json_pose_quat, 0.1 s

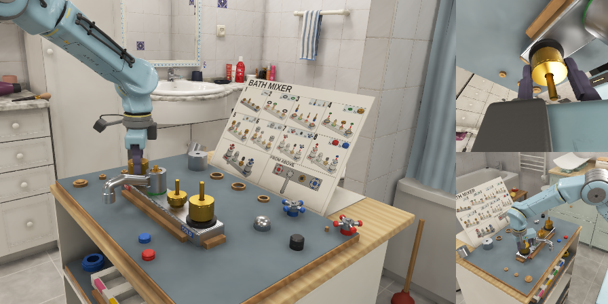R 580 203 886, 0 0 -100, -56 -83 0, 46. Base. Camera 188 -541 1179, 64 70 -30, 75 -66 4
{"arm": {"position": [0.580, 0.203, 0.886], "rotation": [0.001, -0.956, 0.292, -0.001], "gripper": 0.046}, "base": [0.000, 0.000, 0.000]}

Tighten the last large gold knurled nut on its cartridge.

{"arm": {"position": [0.586, 0.195, 0.885], "rotation": [0.000, -0.858, 0.513, -0.002], "gripper": 0.036}}
